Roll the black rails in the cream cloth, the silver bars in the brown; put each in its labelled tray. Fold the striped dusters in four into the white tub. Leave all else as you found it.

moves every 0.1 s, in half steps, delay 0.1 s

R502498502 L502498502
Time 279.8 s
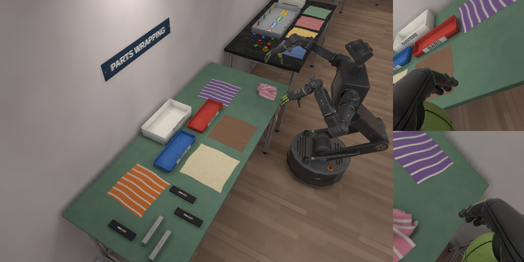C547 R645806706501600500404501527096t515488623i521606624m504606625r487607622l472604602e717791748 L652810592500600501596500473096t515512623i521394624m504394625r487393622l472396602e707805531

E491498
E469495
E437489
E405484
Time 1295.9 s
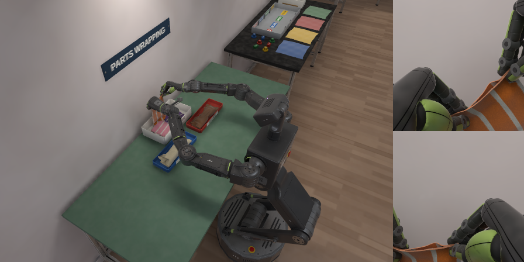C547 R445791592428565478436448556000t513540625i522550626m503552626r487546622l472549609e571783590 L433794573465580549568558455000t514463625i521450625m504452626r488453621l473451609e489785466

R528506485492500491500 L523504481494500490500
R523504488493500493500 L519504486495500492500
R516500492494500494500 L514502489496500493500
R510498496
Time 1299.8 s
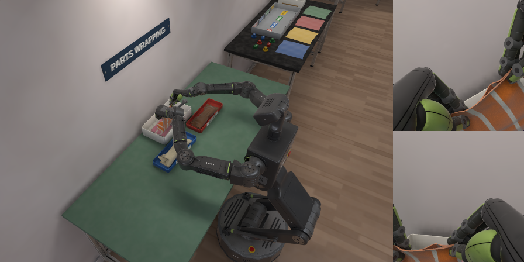C547 R459804584443574464427475563000t513540625i522550626m503552626r487546622l472549609e580784596 L447807564486593535579532447000t514463625i521450625m504452626r488453621l473451609e487786460

R516516495496500493500 L516516495496500493500
R516516495496500493500 L517516497496500493500e501500506
R515518498496500493500 L515516498496500493500e502500503
R515518498495500496500 L515516498496500493500e502502503
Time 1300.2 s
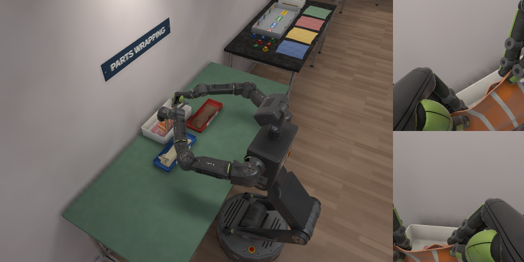C547 R462808583447575461426481565000t513540625i522550626m503552626r487546622l472549609e582785597 L450811564490594532580526446000t514463625i521450625m504452626r488453621l473451609e487787460

R516520495494500494500 L515518498496500493500
R516516495496500493500 L517516497497500495500
R515518498497500495500 L517518497497500495500
R513520499497500495500 L512518497496500493500
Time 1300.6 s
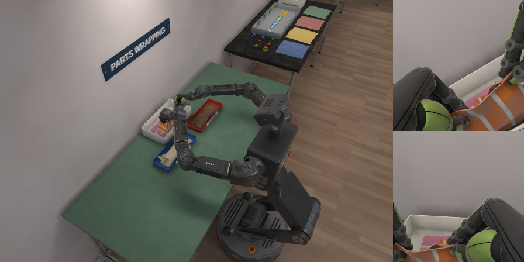C547 R465812583450576459426486565000t513540625i522550626m503552626r487546622l472549609e584786598 L453815564495596529581521446000t514463625i521450625m504452626r488453621l473451609e487788460

R512518497494498494500 L511516498496502493500
R509516499494498494500 L509514499497500495500
R507514503498500497500 L507514503498500497500
R499512506 L500512504
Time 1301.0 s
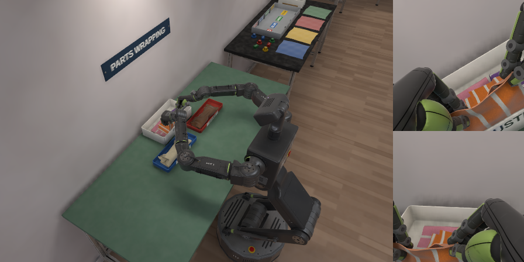C547 R468817583453576455425492565000t513540625i522550626m503552626r487546622l472549609e585788599 L456820563499596526582515445000t514463625i521450625m504452626r488453621l473451609e488789461

R494512509501500502500 L495510508501500502500
R486510511502500503500 L489508509
R482508513 L488506510502500503500
R482508513504500502500e482502490 L488506510502500503500
